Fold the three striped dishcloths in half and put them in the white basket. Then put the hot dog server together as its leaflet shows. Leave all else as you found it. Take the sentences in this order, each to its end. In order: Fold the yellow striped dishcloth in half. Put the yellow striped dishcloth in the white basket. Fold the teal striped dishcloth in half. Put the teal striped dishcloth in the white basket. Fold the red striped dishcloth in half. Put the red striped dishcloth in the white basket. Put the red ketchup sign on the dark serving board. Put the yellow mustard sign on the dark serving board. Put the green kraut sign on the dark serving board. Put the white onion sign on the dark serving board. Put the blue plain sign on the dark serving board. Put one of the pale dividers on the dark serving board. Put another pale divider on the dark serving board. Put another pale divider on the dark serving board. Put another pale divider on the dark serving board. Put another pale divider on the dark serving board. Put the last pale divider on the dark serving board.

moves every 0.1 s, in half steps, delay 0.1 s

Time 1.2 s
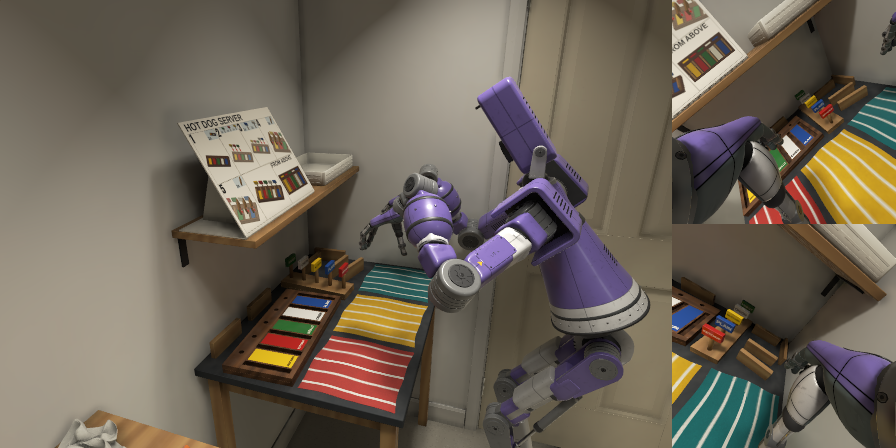C519 R556637632500600500415500553096t515488623i521606624m504606625r487607622e624646622 L532621537500600500585500447096t515512623i521394624m504394625r488393622e561611460

hold
E508490
E527465
E552433
E569410
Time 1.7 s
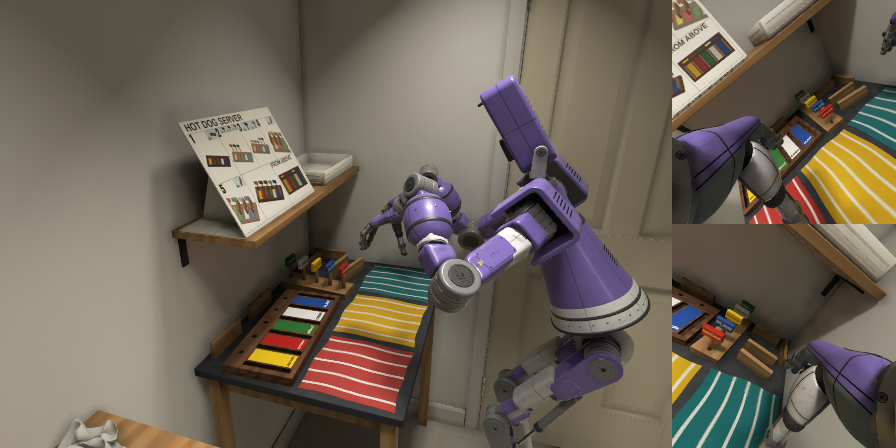C519 R556637632500600500415500553096t515488623i521606624m504606625r487607622e624646622 L532621537500600500585500447096t515512623i521394624m504394625r488393622e561611460

E572407
E557427
hold
hold
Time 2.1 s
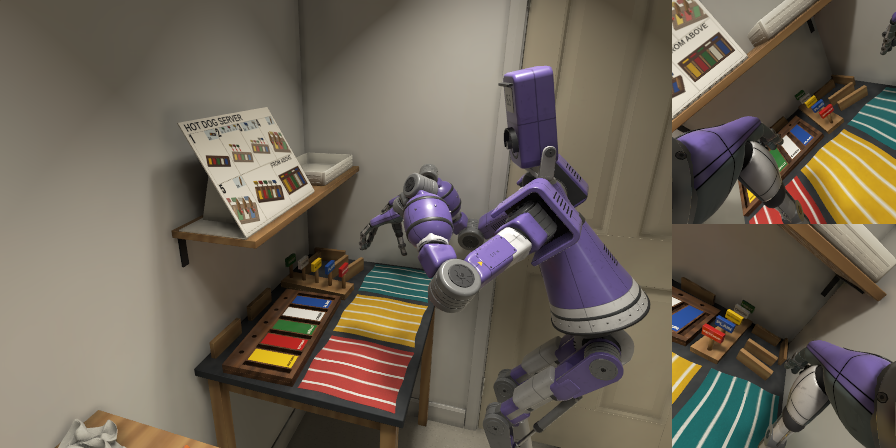C519 R556637632500600500415500553096t515488623i521606624m504606625r487607622e624646622 L532621537500600500585500447096t515512623i521394624m504394625r488393622e561611460

hold
hold
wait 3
E498506
E490527
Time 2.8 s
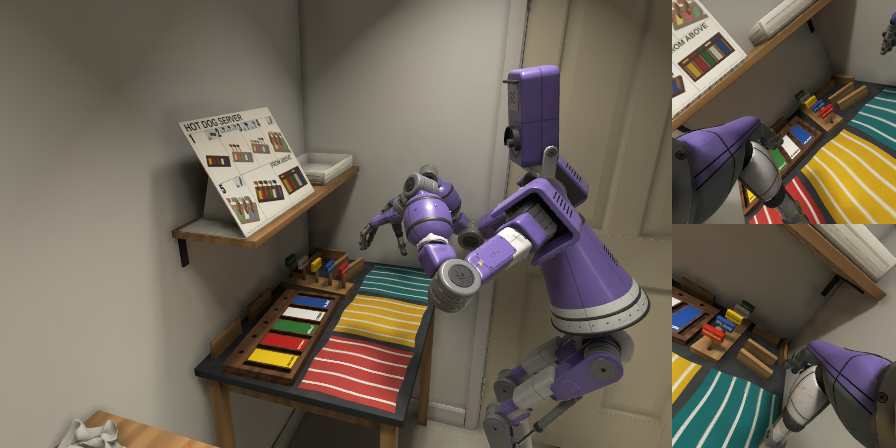C519 R556637632500600500415500553096t515488623i521606624m504606625r487607622e624646622 L532621537500600500585500447096t515512623i521394624m504394625r488393622e561611460

E478560
E466594
E457619
E453630
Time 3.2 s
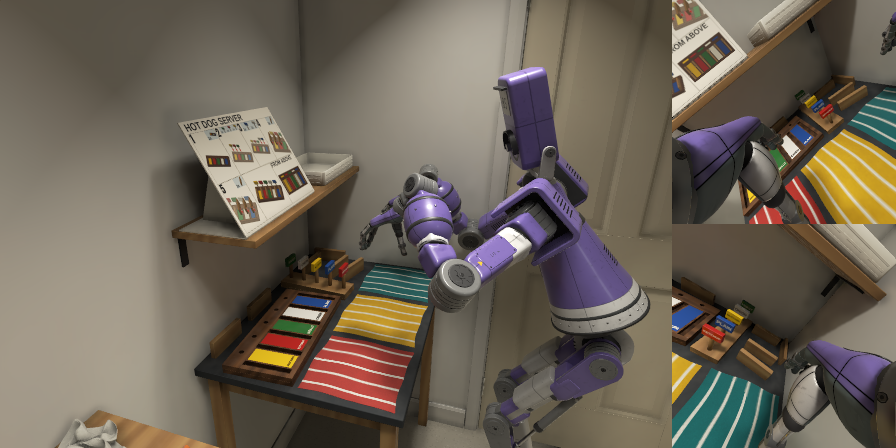C519 R556637632500600500415500553096t515488623i521606624m504606625r487607622e624646622 L532621537500600500585500447096t515512623i521394624m504394625r488393622e561611460

E455625
E463604
E475570
hold
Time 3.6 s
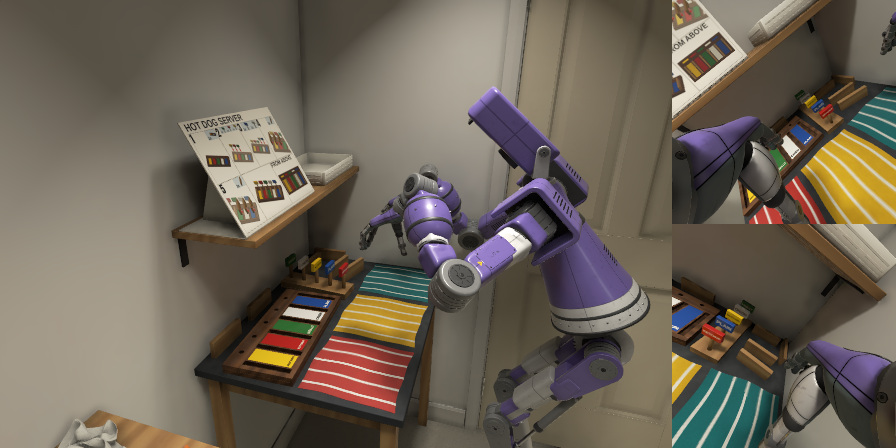C519 R556637632500600500415500553096t515488623i521606624m504606625r487607622e624646622 L532621537500600500585500447096t515512623i521394624m504394625r488393622e561611460

hold
hold
hold
hold
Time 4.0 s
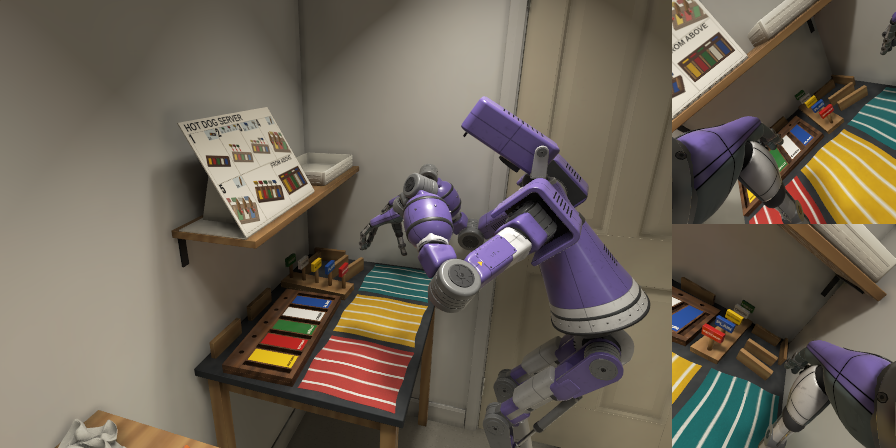C519 R556637632500600500415500553096t515488623i521606624m504606625r487607622e624646622 L532621537500600500585500447096t515512623i521394624m504394625r488393622e561611460

hold
R499500496 Lm500501500r500501500
R494502481500498500500t500506501i500494501m500494500r500494500e498498501 L500504500500498500500t500494501i500506501m500506500r500506500
R489502461500496500500t500511501i500489501m500488500r500488500e497496503 L498512501500496500500t500489501i500511501m500512500r500512500
R483506442500494500500t500511501i500488501m500488500r500488500e495492504 L499520503500494500500t500488501i500512501m500512500r500512500
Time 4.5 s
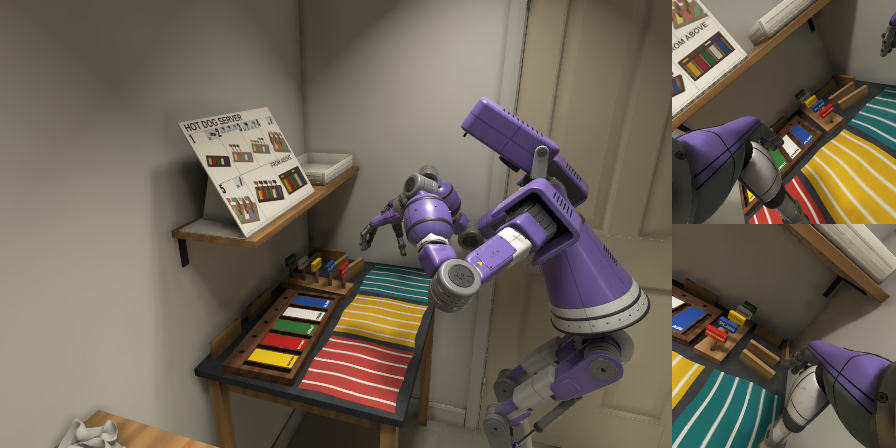C519 R554637627500600500414500552090t515494624i521599626m504600625r488600622e623645623 L532622537500600500586500449090t515506624i521401625m504400625r488400622e561611460

R477510425500492500500t500512500i500488500m500488500r500488500e491488504 L497526503500492500500t500487500i500512500m500512500r500512500
R476516417500490500500t500506500i500498500m500498500r500494500e490486508 L497534503500492500500t500497500i500501500m500501500r500506500
R476522419498490501500t500511500i500495500m500497500r500495500e491484510 L497540503500492500500t500488500i500506500m500503500r500506500
R478528423498492501500t500502500i500499500m500498500r500498500e490484508 L496546506500492500500t500497500i500501500m500502500r500502500
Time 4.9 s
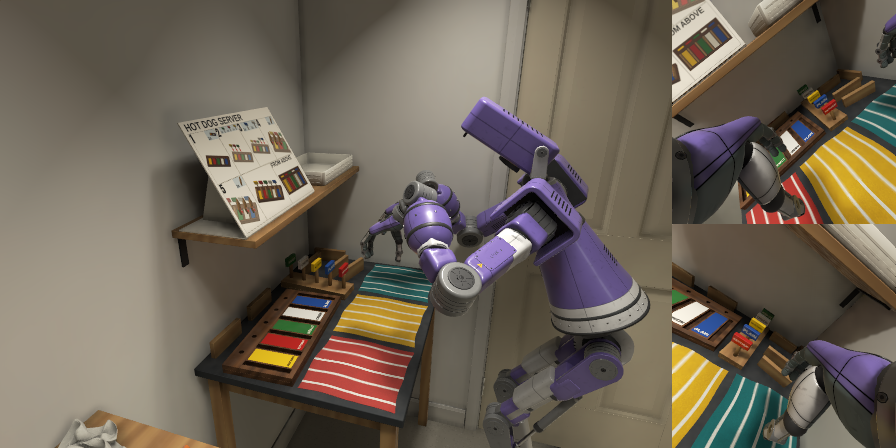C519 R550640613500600501411500546072t515504624i521590626m504591625r488590622e622643623 L531628538500600500588500453072t515496624i521409626m504408625r488411622e561613459

R481532430498492501500t500503500i500496500m500495500r500496500e490484506 L496550506500492500500t500496500i500504500m500505500r500504500
R484534439500492500500i500497500m500495500e492484507 L496554506500492500500i500503500m500505500
R486534448500494500500t500509500i500496500m500498500e493484509 L496556506500492500500t500489500i500506500m500503500r500502500
R488540453498494501500t501523497i500489499m500495499e496484510 L497562508500494500500t501474496i500513499m500506499
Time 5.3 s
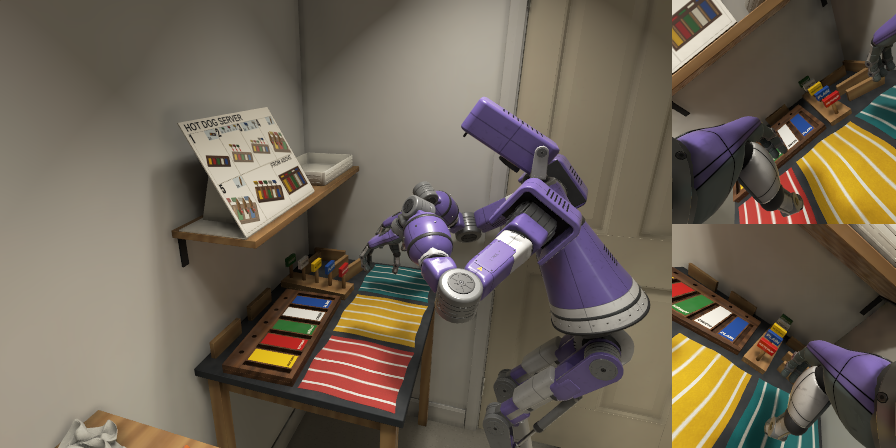C519 R546647598500600501409500541062t515509624i521586626m504586625r488586622e620640625 L530639539500600500591500459061t515491625i521414626m504414625r488415622e563617459

R489548457498494501500t500502500i500499500m500498500e498488512 L494566507501494502500t500498500i500501500m500502500
R491556461498494501500t500491500e500490511 L495572509t500511500i500496500m500500501
R492562464498494501500i500505500e503500501 L495578509500496500500t499516501m500498500
R493568473500496500500m500501500e507516491 L494586511500496500500m500499500
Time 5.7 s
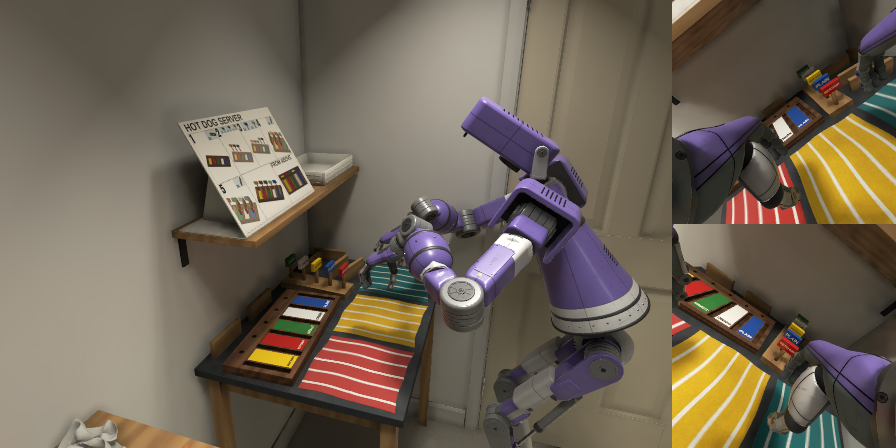C519 R543660588500600500407500537058t515511624i521584626m504584625r488585622e619637627 L529656541500600500593500463057t515488624i521417626m504416626r488415622e567624459

R495574476500496500500e510528483 L494588511500496500500
R496570478e513528484 L495584509500496500500
R499560486498498501500 L496570506
R500546494498498501500 L498552505
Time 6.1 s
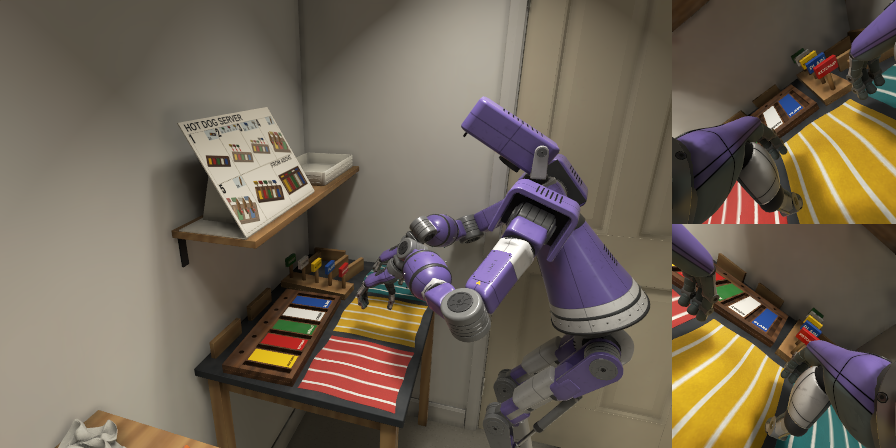C519 R543674583500600500406500535061t515509624i521584625m504585625r488585622e622642624 L528674543500600500594500465060t515491624i521416625m504415625r488415622e570631461

R501532497 L498536505
R499514498 L499518503500498500500
hold
R500500500
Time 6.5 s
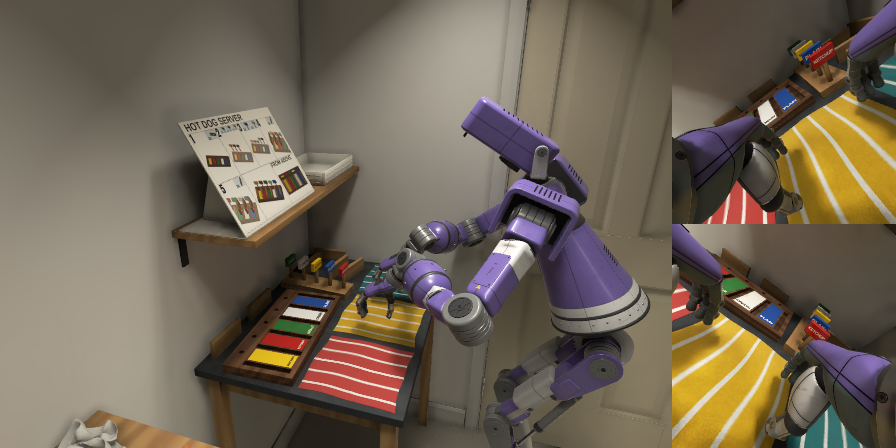C519 R543679583500600500406500534061t515509624i521584625m504585625r488585622e623644623 L528679543500600500594500466060t515491624i521416625m504415625r488415622e571634462

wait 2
R501500504 L501500504 B500501500
R503500507 L503500507 B500504500
R507500512 L507500512 B500507500
R510500513 L510500513 B500509500
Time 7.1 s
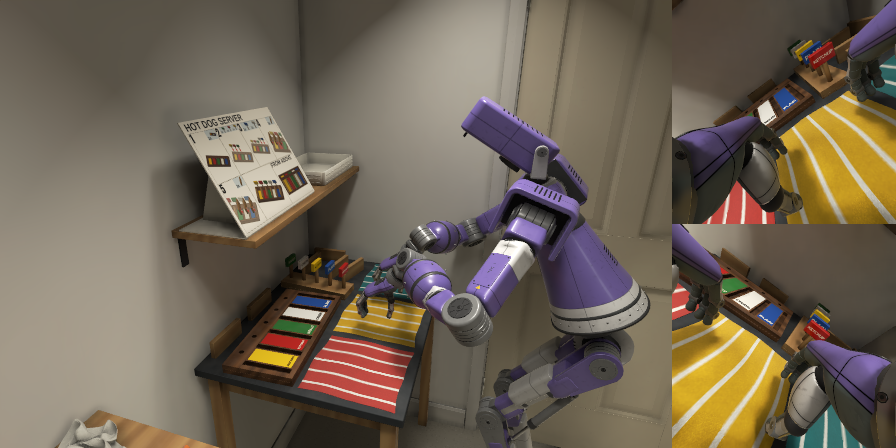C519 R543679583500600500406500534061t515509624i521584625m504585625r488585622e623644623 L528679544500600500594500466060t515491624i521416625m504415625r488415622e570635461

R511500517 L511500517 B500511500
R513500523 L513500523 B500513500
R514500525 L514500525 B500514500
R516500524 L514500525 B500514500
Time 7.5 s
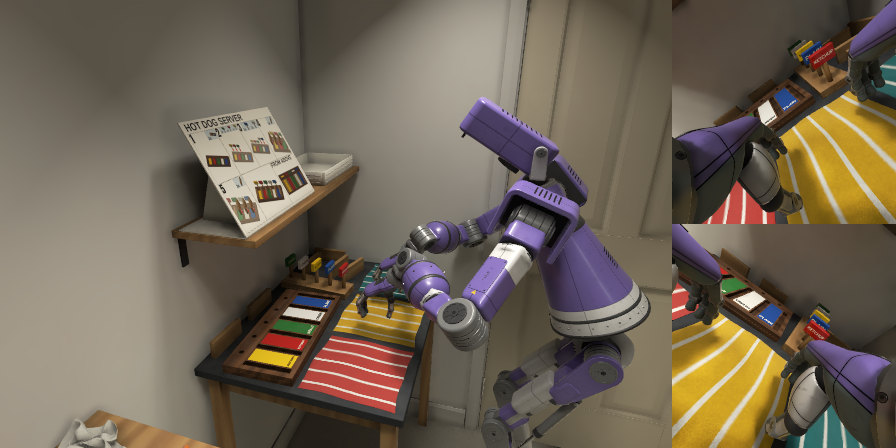C519 R543679583500600500406500535061t515509624i521584625m504585625r488585622e624645622 L528679544500600500594500466060t515491624i521416625m504415625r488415622e567639461

R517500526 L517500526 B500515500
R515500526 L516500524 B500515500
R513500523e515494522 L516500524 B500514500
R512500519 L513500521 B500512500
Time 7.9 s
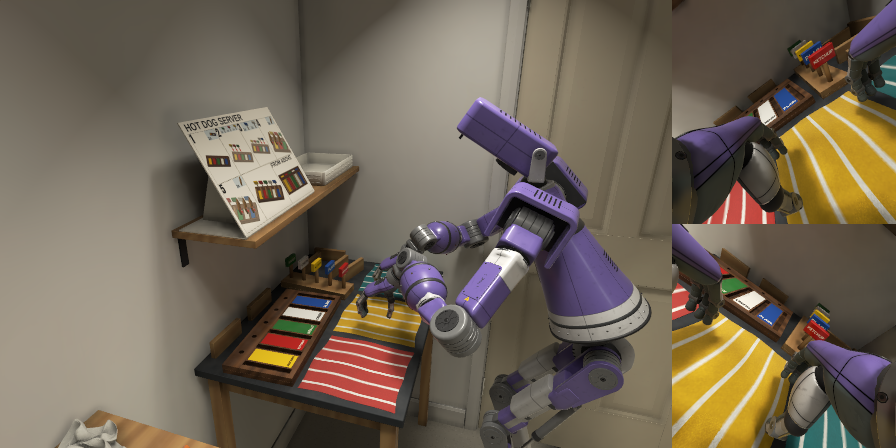C519 R543679583500600500406500535061t515509624i521584625m504585625r488585622e625645621 L528679543500600500594500466060t515491624i521416625m504415625r488415622e563642461

R512500519 L512500519 B500510500
R510500515 L510500515 B500508500
R506500510 L506500510 B500506500
B500504500
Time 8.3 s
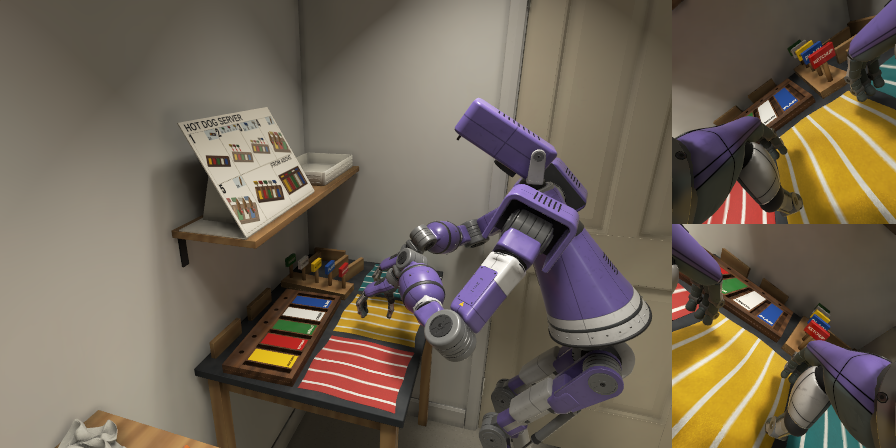C519 R543679583500600500406500534061t515509624i521584625m504585625r488585622e625644621 L528679543500600500594500466060t515491624i521416625m504415625r488415622e561644461

R501500502
hold
hold
hold
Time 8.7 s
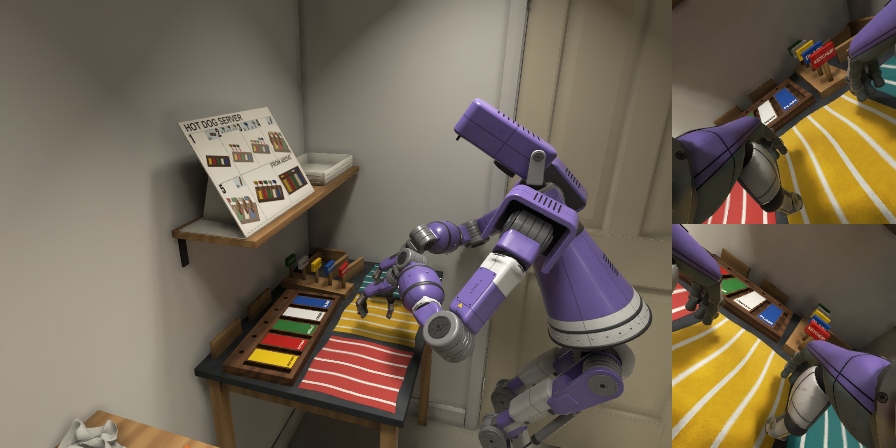C519 R543679583500600500406500534061t515509624i521584625m504585625r488585622e625644621 L528679543500600500594500466060t515491624i521416625m504415625r488415622e561645461

L500500500
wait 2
Re503510492
Re511530474
Re515546457
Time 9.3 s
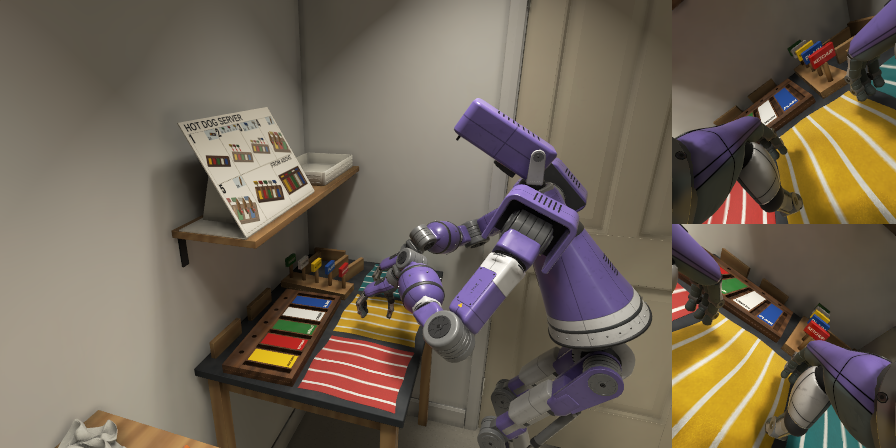C519 R543679583500600500406500534061t515509624i521584625m504585625r488585622e625645620 L528679543500600500594500466060t515491624i521416625m504415625r488415622e561645461

R500500500e517548450
Re515544447
Re512536450
hold
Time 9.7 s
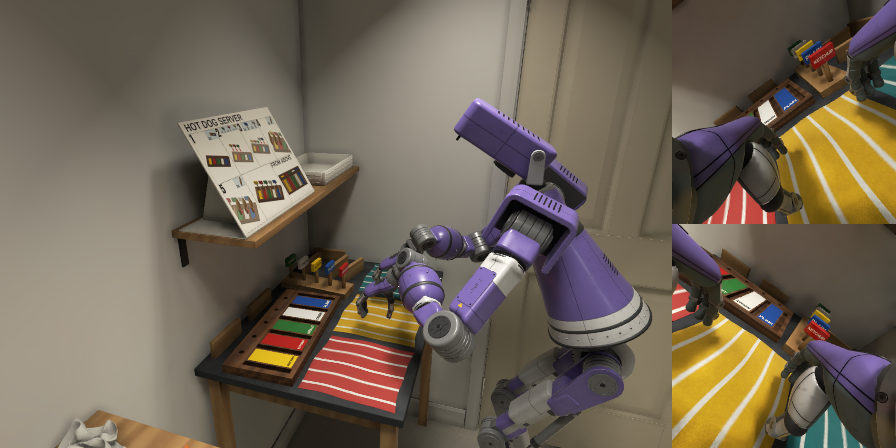C519 R543678583500600499406500534061t515509624i521584625m504585625r488585622e629656607 L528679543500600500594500466060t515491624i521416625m504415625r488415622e561645461

hold
hold
R500508500 L500508500
R500516500 L500516500
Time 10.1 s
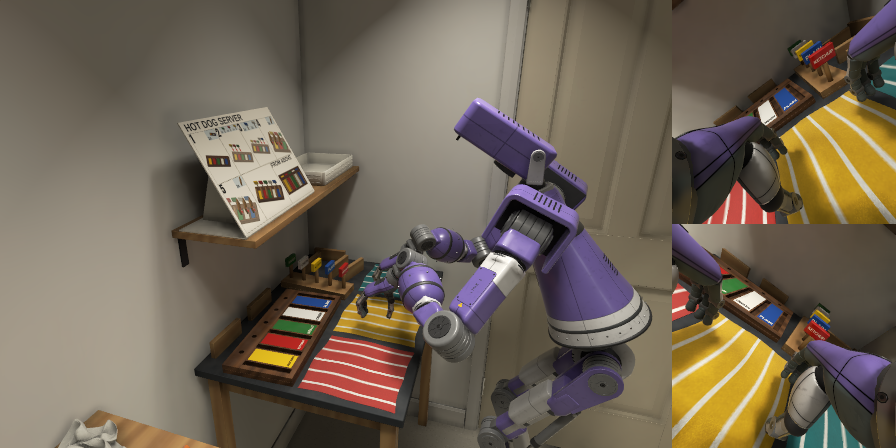C519 R543679583500600500406500534061t515509624i521584625m504585625r488585622e629657606 L528679543500600500594500466060t515491624i521416625m504415625r488415622e561645461

R500524500 L500524500
R500528500 L500528500
R500530500 L499528498
R500528500 L500526500
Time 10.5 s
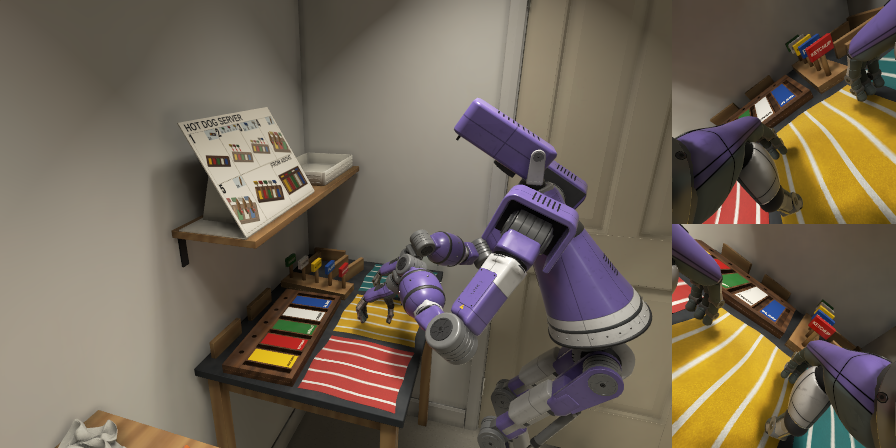C519 R543685583500600500406500534061t515509624i521584625m504585625r488585622e631658606 L527685543500600500594500466060t515491624i521416625m504415625r488415622e563646460

R500522500 L500522500
R500516500 L500516500
R500508500
L500504500
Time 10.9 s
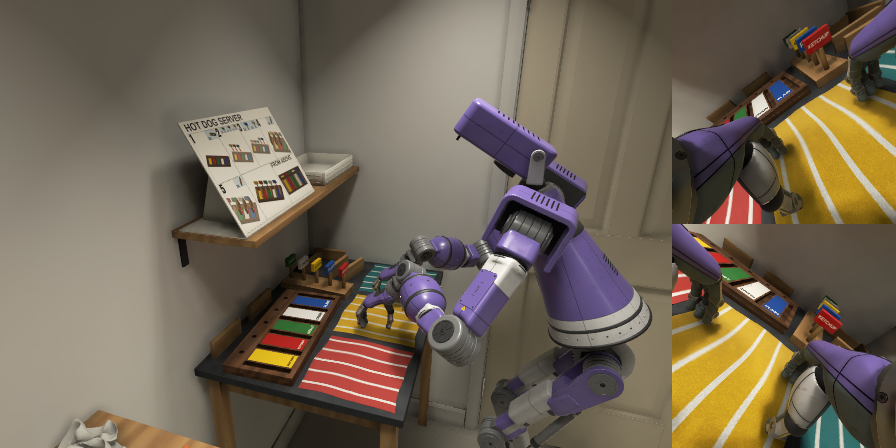C519 R543689583500600500406500534061t515509624i521584625m504585625r488585622e633659605 L528688543500600500594500466060t515491624i521416625m504415625r488415622e564647460

hold
hold
hold
R500502500502500499500 L500502500
R500506500 L500504500
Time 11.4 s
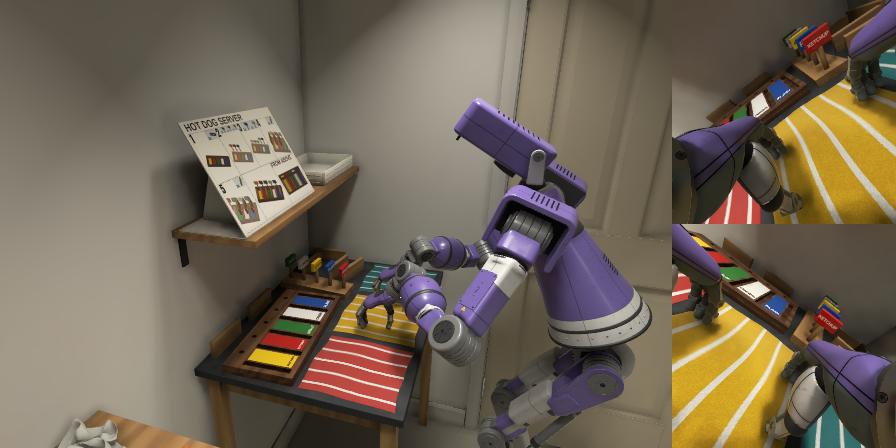C519 R543689583500600500406500535061t515509624i521584625m504585625r488585622e632659605 L527689543500600500594500466060t515491624i521416625m504415625r488415622e564647460

R500506500 L500506500
R500508500 L500506500
R500508500 L500506500
R500506500 L500508500
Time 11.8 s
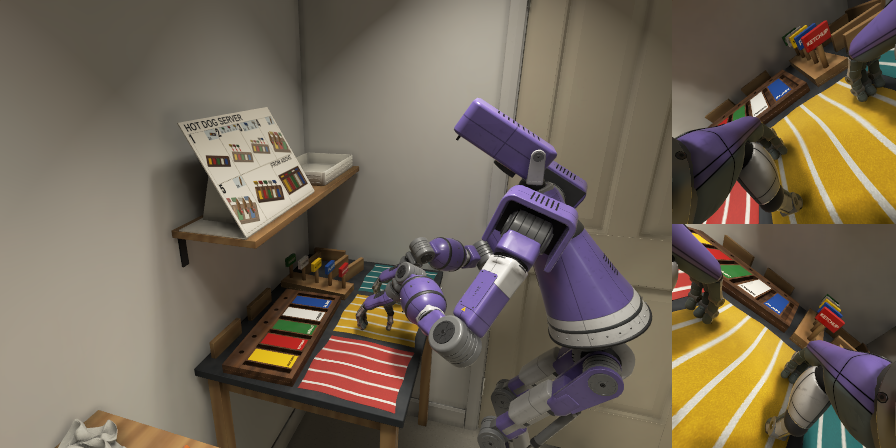C519 R542690583500600501406500534061t515509624i521584625m504585625r488585622e633659605 L527690543500600500594500466060t515491624i521416625m504415625r488415622e564648460

R500506500 L502508499
R500508500 L502506499
R500508500 L500506500
R500506500 L500506500501500502500
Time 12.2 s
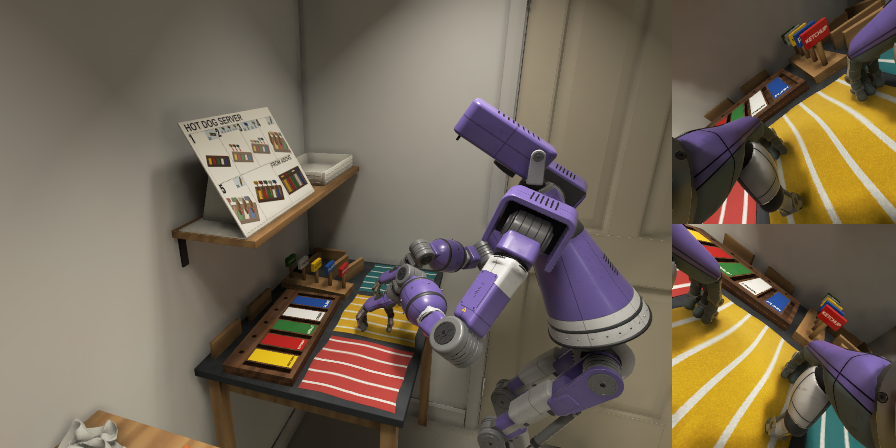C519 R542692583500600501406500535060t515509624i521584625m504585625r488585622e633660604 L528692543500600500594500466060t515491624i521416625m504415625r488415622e565648460

R500506500 L501508502
R500508500500500500500 L500508500
R500500500 L500500500
hold
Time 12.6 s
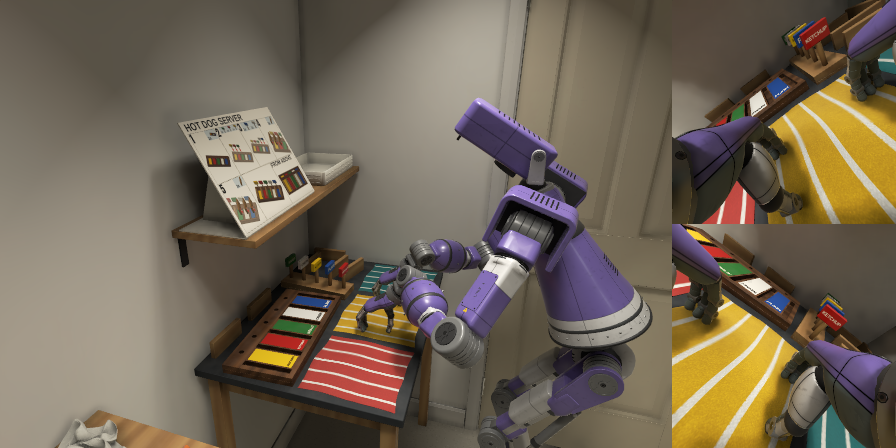C519 R543692583500600501406500535061t515509624i521584625m504585625r488585622e633660604 L528692543499600500594501466060t515491624i521416625m504415625r488415622e565648460

hold
L500500500
Rm500500501
hold
R500502500
R500504500 L500504500
R500506500 L500506500
L500508500
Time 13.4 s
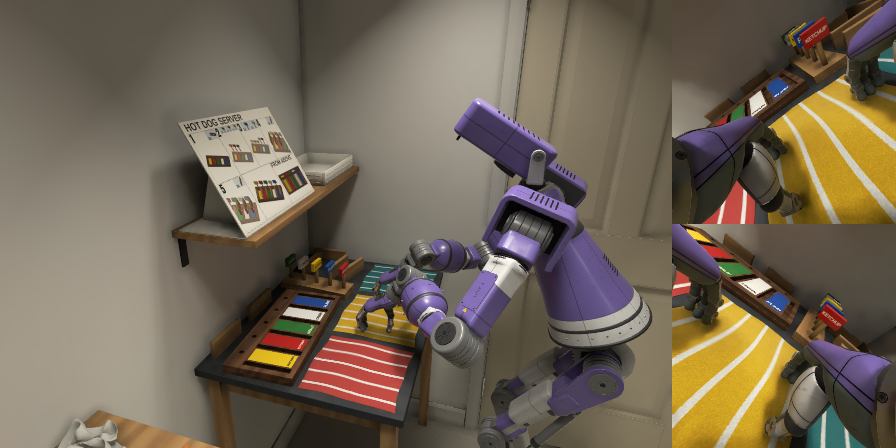C519 R542692583500600501406499535061t515509624i521584625m504584626r488585622e633660604 L528692543499600500594501466060t515491624i521416625m504416625r488415622e565648460

hold
R500508500m500501500
Li500499500
L500506500
Lt501499501
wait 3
Rt500503500i500498500m500498500r500498500 Lt501499500i500502500m500502500r500502500
Rt500506500i500495500m500495500r500495500 Lt500497500i500505500m500505500r500505500
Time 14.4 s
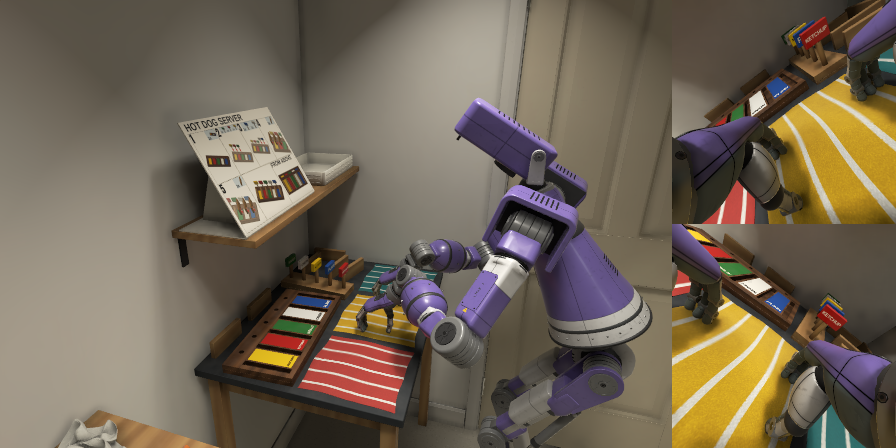C519 R542692583500600501406499535060t515509624i521584625m504584625r488585622e633660604 L528692543500600500594500466060t515491625i521416625m504416625r488415622e565648460

Lr500505500
Ri500495500r500495500 Li500505500m500505500r500505500
Rt500506500i500495500m500495500r500495500 Li500505500m500505500r500505500
Ri500495500r500495500 Li500505500m500505500r500505500
